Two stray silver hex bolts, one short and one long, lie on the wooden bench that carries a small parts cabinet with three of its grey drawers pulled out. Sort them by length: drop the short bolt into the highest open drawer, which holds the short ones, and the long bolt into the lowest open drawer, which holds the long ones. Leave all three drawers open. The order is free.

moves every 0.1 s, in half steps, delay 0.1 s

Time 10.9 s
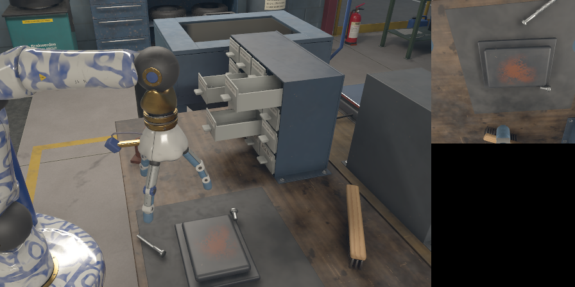C533 R478625396500600500531501595142t500418647i571541647m429541647e397573403

hold
R502502503500498500500t500506500i495497500m505497500
R506506508500496500500t500512500i490494500m510494500
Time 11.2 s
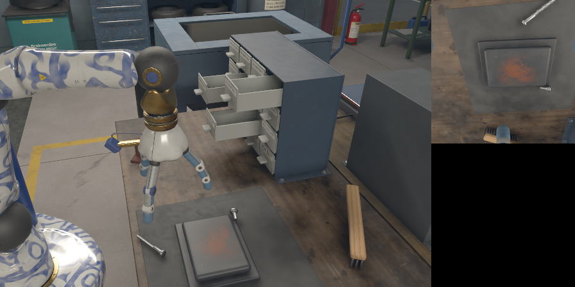C533 R478625397500600500531500595142t500419647i570540647m430540647e397573403

R515512516500490500500i490494500m510494500
R523520528500484500500t500509499i491495499m509495499
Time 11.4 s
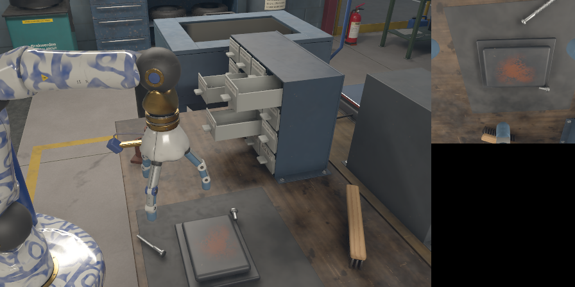C533 R479626398500600500528501596127t500428647i562536647m438536647e399573403

R534532539500478500500t500506500i491495500m509495500
R544540549500472500500t500506500i490495500m510495500
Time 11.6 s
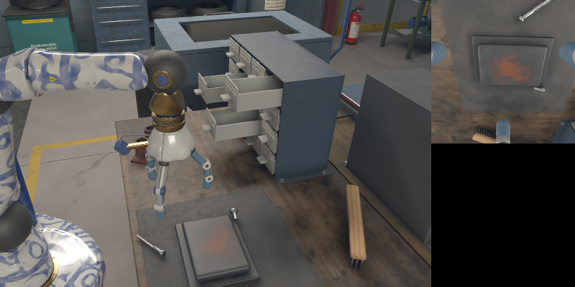C533 R483629402500600499520501598117t500433646i557533647m443533647e402574403

R550546557502468499500t500506500i490494500m510494500
R554548562502464499500t500507500i490494500m510494500
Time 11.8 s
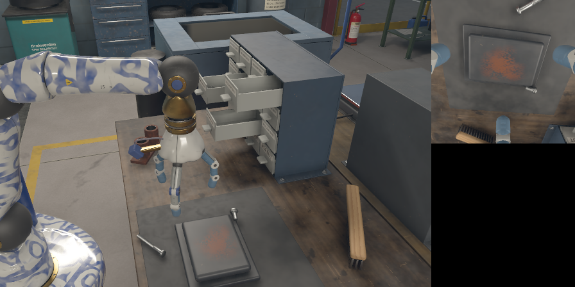C533 R488634408499600499508501600105t500436647i551530647m449530647e407575404

R555550564502464499500t500507500i490494500m510494500
R556552565502464499500t500508500i490494500m510494500
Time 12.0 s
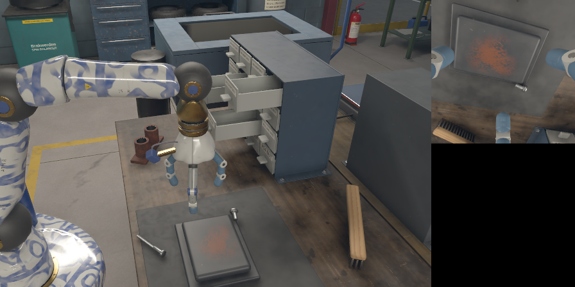C533 R494640415499600500495500600094t500440647i545526647m455526647e413578405

R554550562500464497500t500508500i490494500m510494500
R549546556500462497500t500509500i490494500m510494500
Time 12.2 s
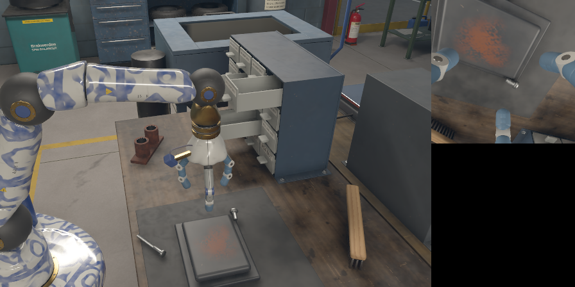C533 R499645422499600500481500598081t500445647i540523647m460523647e420580406

R543542548502462499500t500509500i489494500m511494500
R535540541502464499500t500509500i489494500m511494500
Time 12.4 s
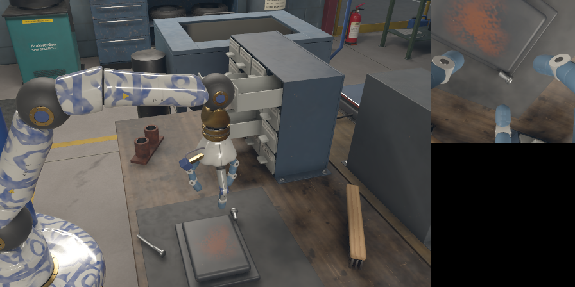C533 R504650428499600500467500595069t500451647i534520647m466520647e426583407

R537546543500468497500t500512500i490494500m510494500
R540556547500474497500t500512500i495497500m505497500
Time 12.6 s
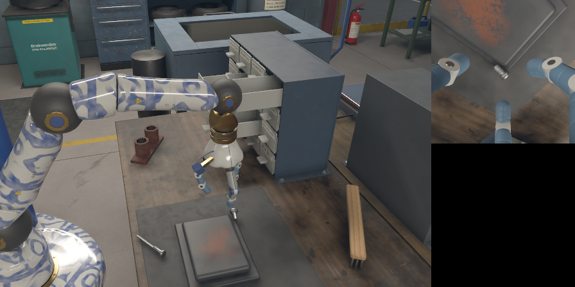C533 R508655432500600500456500590055t500457647i528516647m472516647e430586408

R538560544500478500500t500512500i497498500m503498500
R529554533500482500500t500506500i498499500m502499500
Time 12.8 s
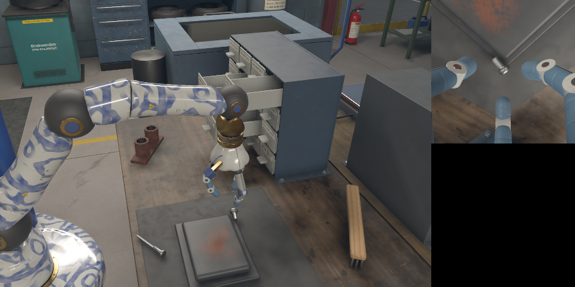C533 R512661437499600500449500586047t500465647i525515647m474515647e436590410

R518540521502484499500t500507498i489494496m511494496
R511526512500490497500t500503500i499500500m501500500
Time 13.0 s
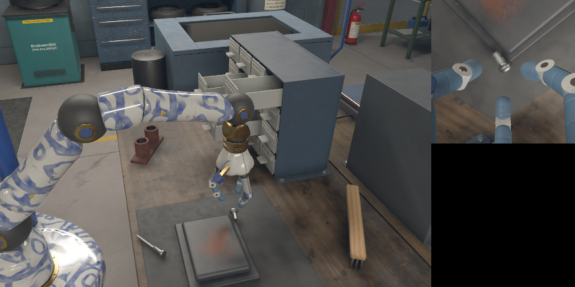C533 R514666440499600500443500582041t500468646i523513646m477513646e439593411

R505514504500494497500t500505499i495497498m505497498
R501504502t500512497i489493495m511493495
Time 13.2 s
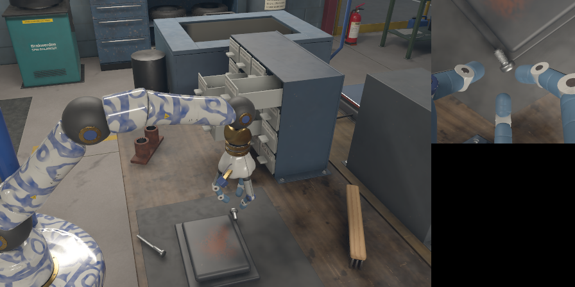C533 R515668440500600500441500581036t500471646i521512646m479512646e439594412

Rt500501500i502501500m498501500
Ri506503502m494503502
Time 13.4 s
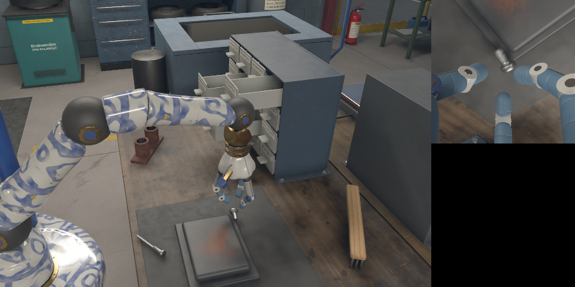C533 R515668440500600500441500581021t500477644i514508643m485508643e439593412

Rt500496503i508505504m492505504
Rt500496501i507504502m493504502
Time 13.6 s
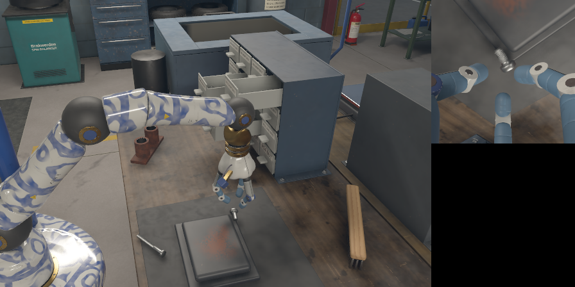C533 R515668440501600500441500581036t500472646i522513646m478513646e439593412

hold
hold
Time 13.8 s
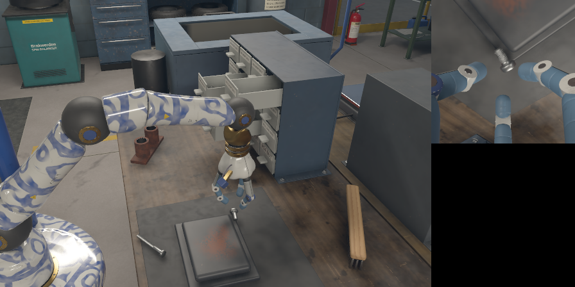C533 R515668440501600500441500581041t500471647i524514647m476514647e439593411

hold
hold
hold
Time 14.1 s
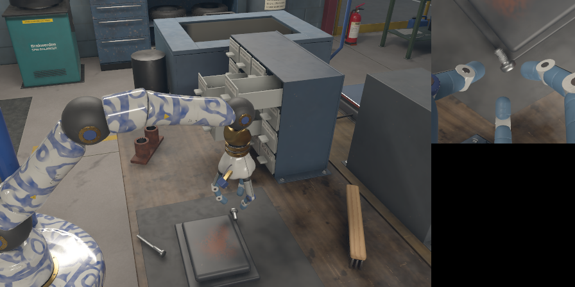C533 R515668440501600500441500581043t500470646i526515647m474515647e439593411

R498504501
R497512502
R497524502500498500500
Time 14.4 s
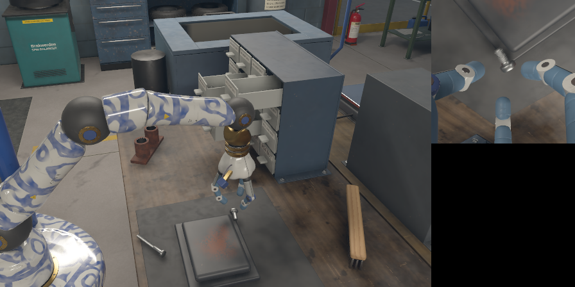C533 R515669441501600500441500581043t500470646i526515647m474515647e439593412

R497534502500496500500
R498536504
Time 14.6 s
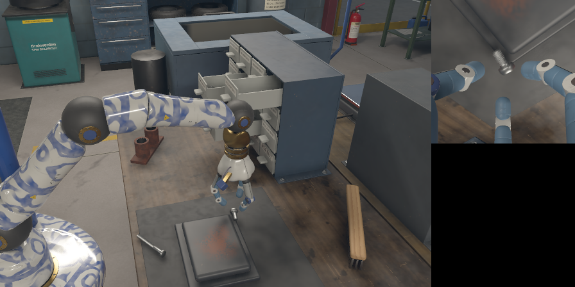C533 R514672441501600500440500580043t500470646i526515647m474515647e440594411

R498534504
R498528501
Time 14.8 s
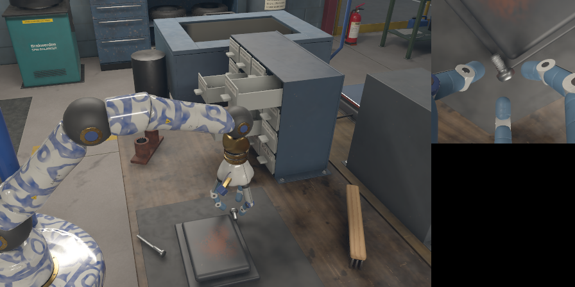C533 R514676441500600500440500580043t500470646i526515647m474515647e440594412

R499522498
R500514497
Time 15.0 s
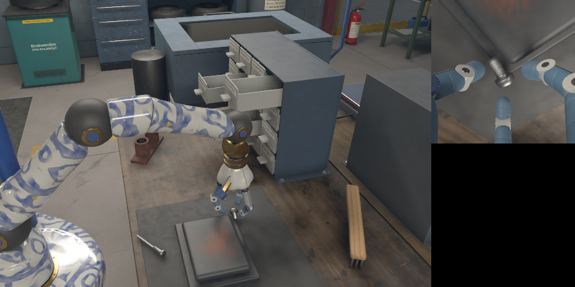C533 R514678441500600500440500580043t500470646i526515647m474515647e441595412

R500510500
R500506500
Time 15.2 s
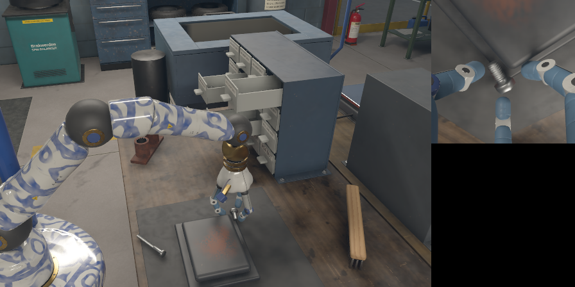C533 R514680441500600500440500580043t500470646i526515647m474515647e441595412

hold
hold
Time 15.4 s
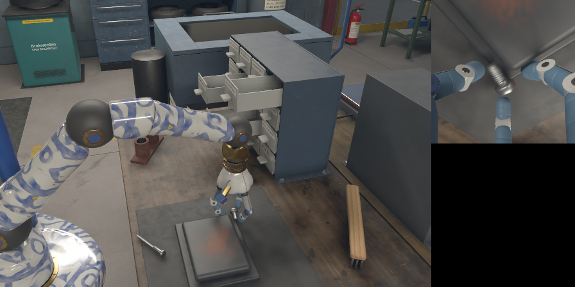C533 R514680441500600500440500580043t500470646i525515647m474515647e441595412

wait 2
Rt500504500i496498500m504498500
Rt500505500m505497500
Ri496498500
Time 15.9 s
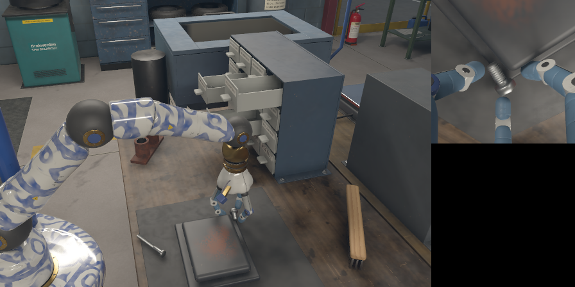C533 R514680441500600500440500580040t500472646i524514647m476514647e441595412

Rt500505500i496498500m505497500
Rt500505500i496498500m505497500
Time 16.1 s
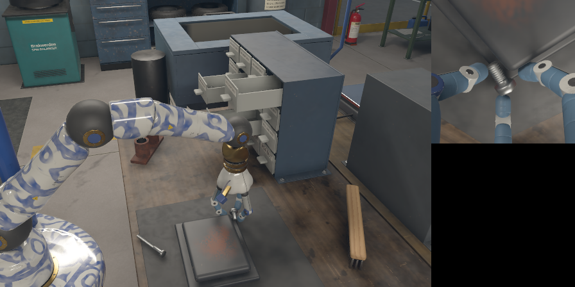C533 R514680441500600500440500580034t500475646i522513646m479512647e441595412

Ri496498500m505497500
Rt500505500i496498500m505497500
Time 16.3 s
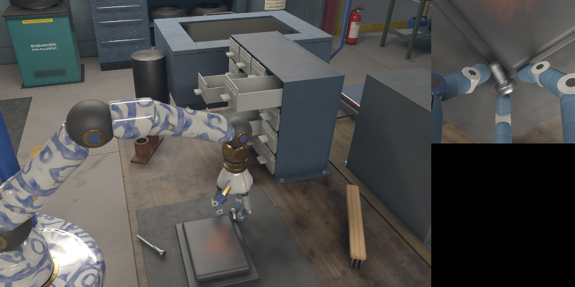C533 R514680441500600500440500580028t500478646i520511646m481511647e441595412

Rt500505500i496498500m505497500
Rt500505500i496498500m505497500
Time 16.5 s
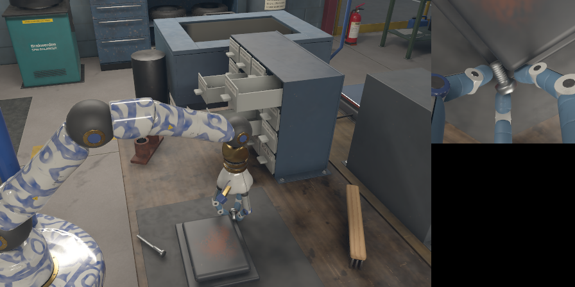C533 R514680441500600500440500580023t500480646i518510646m484509647e441595412

Rt500501500i496498500m505497500
Rt500503498i497498498m504497497
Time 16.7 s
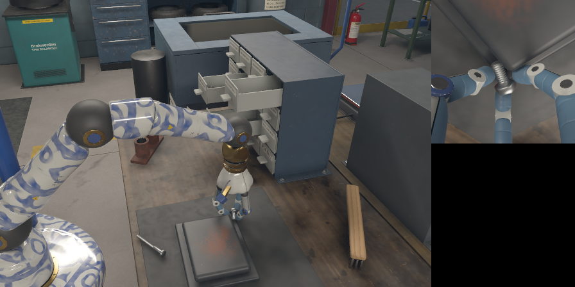C533 R514680441500600500440500580020t500482647i517510647m486508648e441595412

Rt500507496i492495495m509495494
Rt500511495i487493493m513493492
